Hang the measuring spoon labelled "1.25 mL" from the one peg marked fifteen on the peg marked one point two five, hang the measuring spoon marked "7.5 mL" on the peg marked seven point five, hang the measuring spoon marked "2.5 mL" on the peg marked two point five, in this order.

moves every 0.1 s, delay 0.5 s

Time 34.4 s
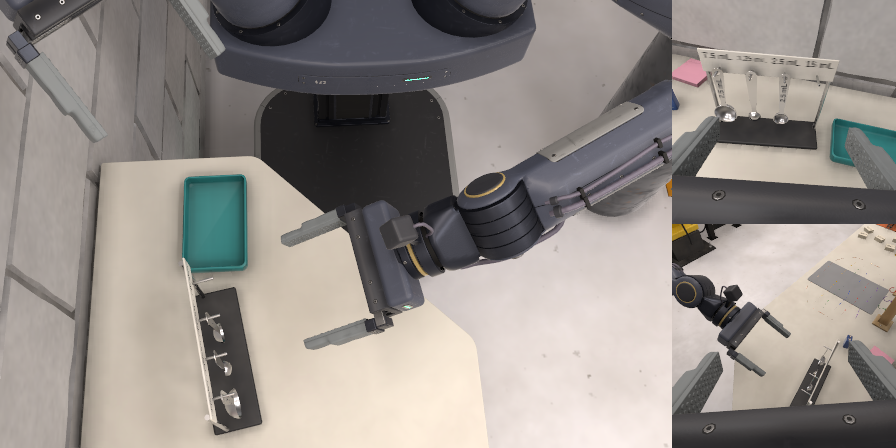C570 R465623324555558439431490428110e442586437 L490688301413544478475500597110e608648351

done
